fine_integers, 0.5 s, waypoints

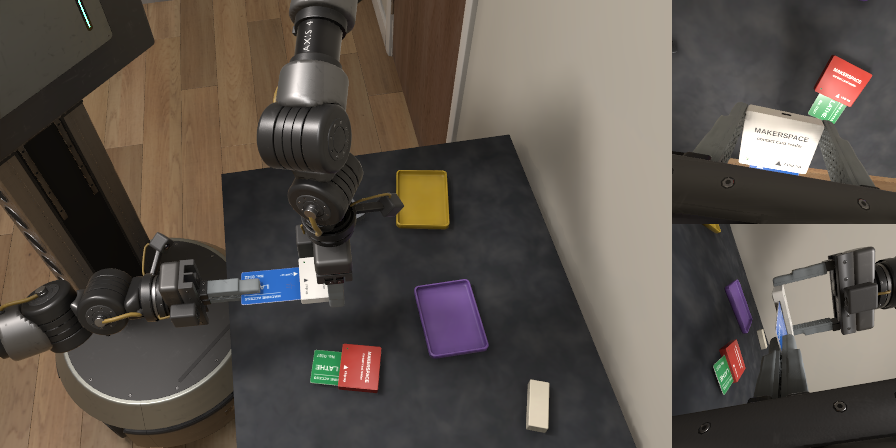R 488 -29 130, 75 66 0, 0 0 100, 0. L 575 53 137, 1 0 -100, 66 -75 1, 69. Camera 894 -314 955, -37 44 -82, 80 60 -4
48780,-2931,13001,7711,17178,17155,0,57482,5342,13677,29335,11116,116,6949

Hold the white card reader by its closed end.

49814,-2032,12986,7713,17186,17151,0,57486,5384,13694,29334,11115,112,5954
